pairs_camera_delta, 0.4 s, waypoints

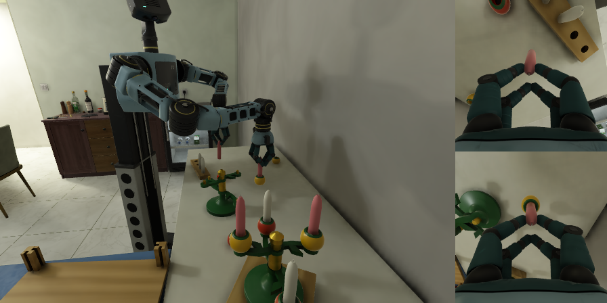R 141 42 910, 3 93 36, 97 -12 22, 11, tips 18 -13 130, 19 14 130, -19 5 130, -19 -5 130. L -38 -53 1210, 2 94 35, -88 -15 46, 12, tips 19 12 130, 19 -16 130, -19 -5 131, -19 6 131. Base. Camera 532, -2 -94 -35

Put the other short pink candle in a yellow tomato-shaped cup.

R: position x=-23 y=+0 z=-94 rotation rx=-0.2 ry=-6.3 rz=-2.4 grip=-10 thumb thumb_x=+0 thumb_y=+11 thumb_z=-5 index index_x=+1 index_y=-21 index_z=-11 middle middle_x=+0 middle_y=-18 middle_z=-10 ring ring_x=+0 ring_y=+17 ring_z=-10 | L: position x=+103 y=-7 z=+18 rotation rx=-0.7 ry=-21.3 rz=-9.0 grip=-12 thumb thumb_x=+0 thumb_y=-9 thumb_z=-4 index index_x=+0 index_y=+15 index_z=-6 middle middle_x=+0 middle_y=+16 middle_z=-9 ring ring_x=+0 ring_y=-16 ring_z=-9 | base forward=+0 left=+0 turn_left=+0.0
